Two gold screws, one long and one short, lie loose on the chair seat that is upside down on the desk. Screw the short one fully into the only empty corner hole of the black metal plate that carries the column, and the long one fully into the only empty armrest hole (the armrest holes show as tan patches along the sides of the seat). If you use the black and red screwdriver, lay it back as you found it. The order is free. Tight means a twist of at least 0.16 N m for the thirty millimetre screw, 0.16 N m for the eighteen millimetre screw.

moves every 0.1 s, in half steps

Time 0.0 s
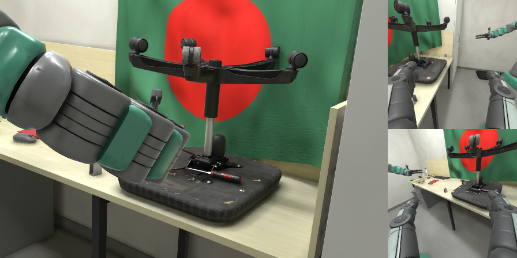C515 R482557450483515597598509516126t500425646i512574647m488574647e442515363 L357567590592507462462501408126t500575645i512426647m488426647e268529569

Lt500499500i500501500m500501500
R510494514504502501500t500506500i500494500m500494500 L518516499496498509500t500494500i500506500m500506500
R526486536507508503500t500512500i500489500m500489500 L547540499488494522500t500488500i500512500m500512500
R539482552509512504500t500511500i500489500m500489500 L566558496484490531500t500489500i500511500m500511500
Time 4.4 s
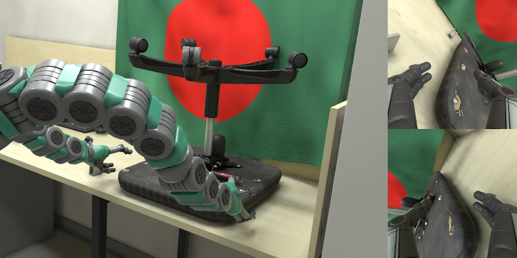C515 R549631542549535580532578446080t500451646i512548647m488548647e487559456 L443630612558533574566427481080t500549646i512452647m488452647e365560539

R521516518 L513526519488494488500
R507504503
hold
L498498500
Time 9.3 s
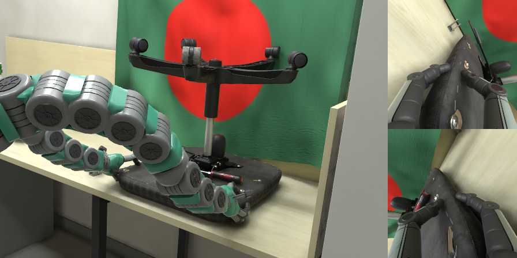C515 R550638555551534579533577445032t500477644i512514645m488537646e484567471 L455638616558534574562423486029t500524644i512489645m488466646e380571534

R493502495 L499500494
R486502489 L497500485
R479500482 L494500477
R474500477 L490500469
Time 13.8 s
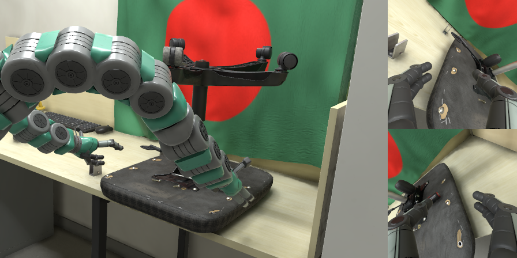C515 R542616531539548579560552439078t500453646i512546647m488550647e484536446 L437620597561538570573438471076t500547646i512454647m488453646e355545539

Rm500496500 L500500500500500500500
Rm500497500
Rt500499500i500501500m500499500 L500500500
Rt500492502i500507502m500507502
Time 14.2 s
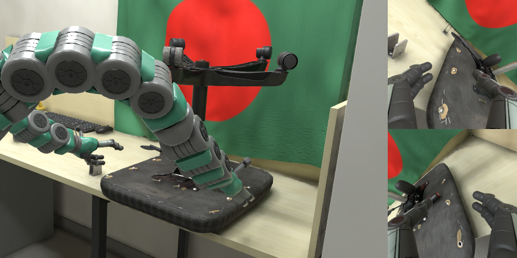C515 R542616531539548579560552439077t500453646i512546647m488546647e485536446 L437620597561538570573438471075t500547646i512454647m488454646e355545539

Rt500484502i500517502m500516502
Rt500476500i500522500m500523500
Rt500479498i500520498
Rt500488498m500512498
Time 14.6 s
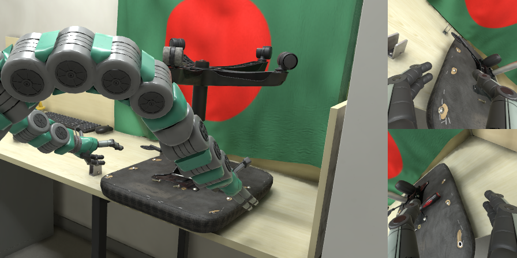C515 R542616531539548579560552439126t500427646i512570647m488569648e485536446 L437620597561538570573438471075t500547646i512454647m488454646e355545539

hold
hold
hold
R478500510489488496500t500505500i500495500m500495500 L495498495505508505500t500506500i500495500m500494500
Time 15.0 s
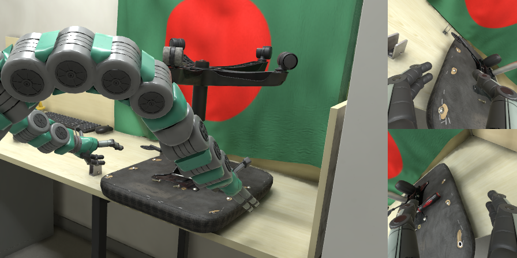C515 R541616531539548579560551439126t500425646i512573646m488573647e485536446 L437620597561538569573438470076t500547646i512454647m488454646e355545539

R457500520479478492500t500511500i500489500m500489500 L492496490508514510500t500512500i500489500m500489500
R447502522474472489500t500511500i500488500m500489500 L488494489510518510500t500512500i500488500m500488500
R448504518472474488500t500510500i500489500m500489500 L488492489512518511500
R450504517470474488500t500507500i500489500m500489500 L488494489512518512500
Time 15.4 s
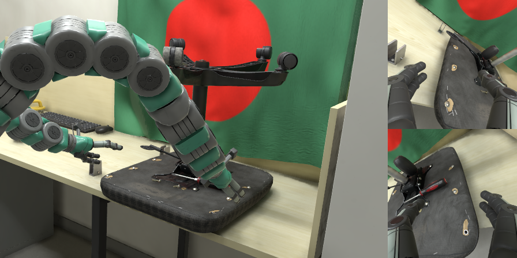C515 R531617535529560575575534443103t500439646i512559647m488559647e480528455 L435619595566538565573447457100t500559646i512442647m488442647e351543541

R453504520470476488500t500506500i500489500m500489500 L490494486510520512500
R455504520470478486500t500505500i500489500m500489500 L490494486510520512500
R457504520470478484500t500506499i500489497m500489498 L488496488510518510500
R457502522471478482500t500507499i500488492m500489493 L488496488510518510500
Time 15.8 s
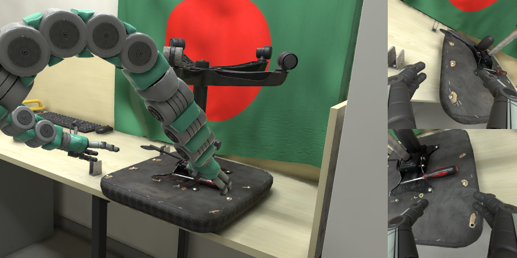C515 R522618539525572565586515451081t500446646i512544645m488545646e472520469 L433617592571539559570457444101t500559646i512442647m488442647e347540543

R459502525471480482500t500508500i500487487m500488488 L488496488510518512500
R459500523471480482500t500509498i500488487m500488486 L488494488510518512500
R459502523471480480500t500510494i500489491m500489490 L488494488512520512500
R461502521471480480500t500509491i500490496m500490495 L488494489512520512500
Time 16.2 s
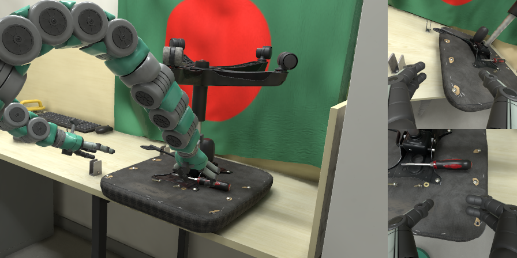C515 R513618543527580553593493463054t500458642i512528631m488529631e459516483 L430616589575541552565468431101t500560646i512442647m488442647e343537544

R461504521471480480500t500510488i500490499m500491499e421502570 L490496488510518512500
R464504519474478479500t500511489i500488500m500488500e420508564 L490494488510518510500
R464504518474478479500t500509493i500495500m500493500e424512555 L488494488510518510500
R466500518475476481500t500507497i500495500m500495500e430512548 L488494488510518512500
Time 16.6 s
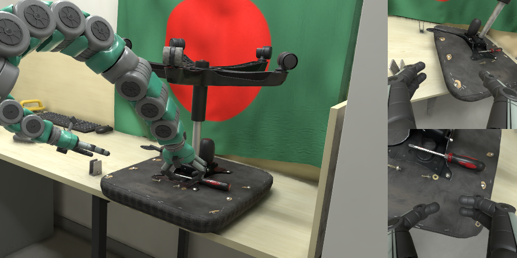C515 R506619547532585542595474481031t500471630i512518631m488518631e443517496 L428615586578543546558479422101t500560646i512442647m488442647e339534545

R466498520475474481500t500506500i500497500m500496500 L489494486510518512500
R468498520477474483500t500505500 L490492488510518512500
R467500524476472485500t500507500 L490492488512518511500
R466500530478470490500t500506500 L490494488512518511500
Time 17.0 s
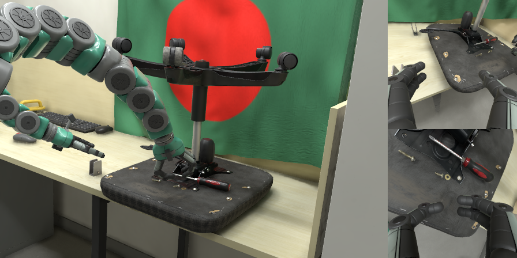C515 R499619551535588534592461505020t500478630i512515631m488515631e430521504 L426614583579546540549490414101t500560646i512442647m488442647e336530545

R465500536479466494500t500506500 L488496488510520512500
R465502544480466498500t500502500 L490494488510520512500e483484503
R464510550479468504500t500502499i500497499m500498499 L490494490510516510500
R467516557478474510500t500502500i500499500m500500499e539518520 L493498493507510507500
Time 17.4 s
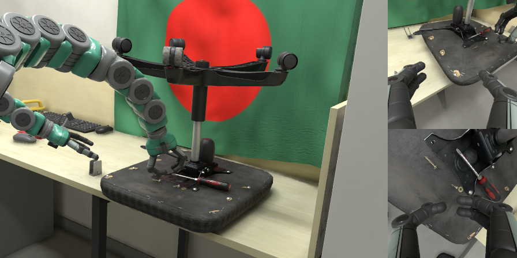C515 R491620560528592527588464532015t500482629i512514630m488514630e426525508 L424613581580549534539500408101t500560646i512442647m488442646e333527546

R473520556477480516500t500502499i500498499m500499499e565518521
R480520549479490516500t500502500i500501500m500501500e577522523 L500500498
R486522540479498516500e575530525
R485522536481504517500e567536531
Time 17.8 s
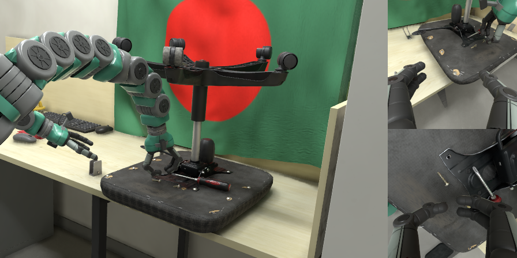C515 R486625569517598512589479541014t500484629i512514630m488515630e439530513 L424613581580550533538501408101t500560646i512442647m488442647e333527545

R481522533479508516500e559540542
R474526528475512515500e547548554
R476524520477512512500e531546551
hold
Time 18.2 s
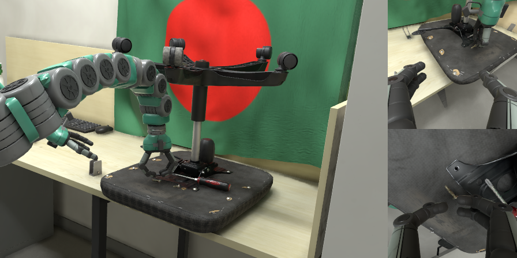C515 R482629574508600496593494536014t500484629i512515630m488515630e449538523 L424613581580550533538501408101t500560646i512442647m488442646e333527545

R498504502
R500498500500500500500 L500500500
hold
R500504502
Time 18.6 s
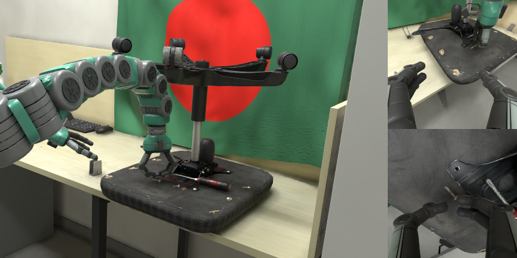C515 R482630574508600495593495536014t500484629i512515630m488515630e450539523 L424613581580550533538500408101t500560646i512442647m488442647e333527545

R502510502500498502500 L500500500
R504516503
R504518501502498502500
R502518500502498502500
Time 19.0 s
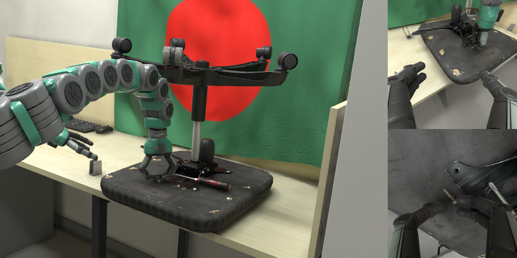C515 R482633574506600496593496537014t500484629i512515630m488515630e451542524 L424613581580550533538500408101t500560646i512442647m488442647e333527545

R502514500
R500512502
R500512500
R500510500
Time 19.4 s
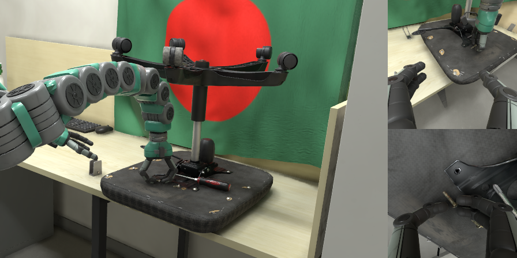C515 R482635574506600496593496538014t500484629i512515630m488515630e452543524 L424613581580550533538500408101t500560646i512442647m488442646e333527545

R500506500
hold
hold
R500504500t500499501i500500501
R500508500
hold
R500508500i500501501
Rt500499502
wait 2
Ri500501502
hold
Rt500498503
hold
Rt500504501i500496501m500496500
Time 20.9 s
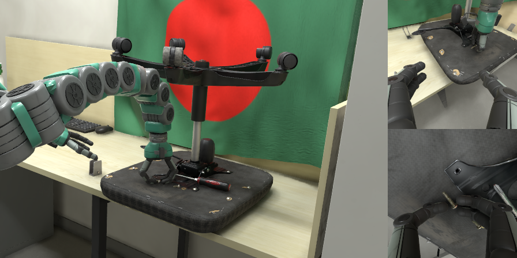C515 R482636574506600496593496538013t500484629i512515630m488515630e452544524 L424613581580550533538500408101t500560646i512442647m488442646e333527546

hold
Ri500495500m500496500
Rt500503501i500496501m500496501
Ri500496501m500496501
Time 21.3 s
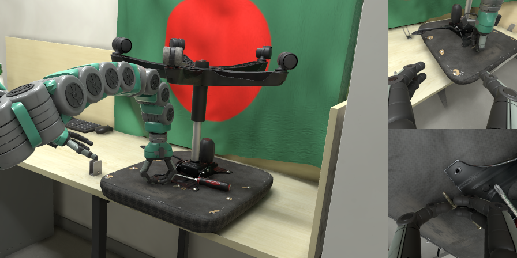C515 R482636574506600496593496538005t500489629i512510630m488510630e452544524 L424613581580550533538500408101t500560646i512442647m488442646e333527546

Rt500503501i500496501m500495500
Rt500503501i500496501m500495500
Rt500499501i500501501m500499500
Rt500500499i500499499m500499498
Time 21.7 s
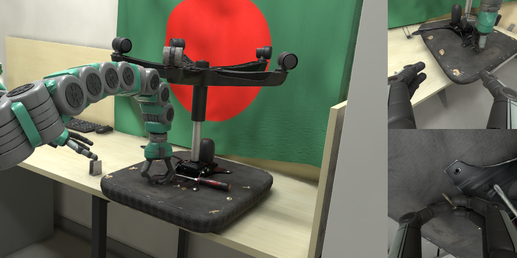C515 R482636574506600496593496538000t500491629i512507630m488506631e452544524 L424613581580550533538500408101t500560646i512442647m488442646e333527545

Rt500502498i500498499m500498498
Rt500504498i500496499m500497498
hold
Rm500497499
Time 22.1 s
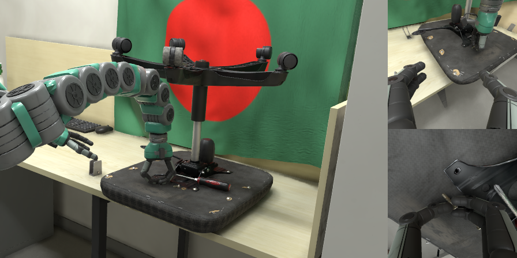C515 R482636574506600496593496538000t500492627i512506629m488504629e452544524 L424613581580550533538500408101t500560646i512442647m488442646e333527545

R500508500t500504498i500496499
hold
hold
R500496500i500496500
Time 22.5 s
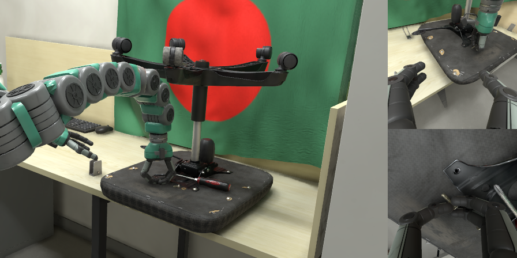C515 R482636574506600496593496538000t500493627i512506628m488502629e452544524 L424613581580550533538500408101t500560646i512442647m488442646e333527546

R498490500
R498484500i500495498
R500480500t500504499i500494497
Rm500500501
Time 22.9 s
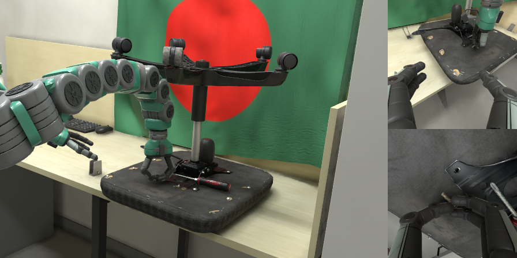C515 R482633574506600496592496538000t500493628i512506630m488502629e451542524 L424613581580550533538500408101t500560646i512442647m488442647e333527546

Ri500494497
R500498500i500493497m500499501
hold
hold
Rt500505497i500493496m500499499
